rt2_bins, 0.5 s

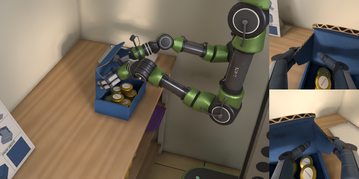R 620 -102 180, 82 -21 -53, -24 -97 0, 38, tips 0 -18 145, 12 35 147, -12 40 146. L 627 104 180, 84 14 -53, 17 -98 1, 36, tips 0 16 146, 12 -35 147, -12 -39 147. Base. Camera 118 1341 1094, 23 -78 -59, -95 -31 4

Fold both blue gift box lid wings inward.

0 124 132 128 128 128 139 192 128 133 128 128 128 128 128 128 128 123 125 128 128 128 117 200 128 122 128 128 128 128 128 127 128 128 128 128
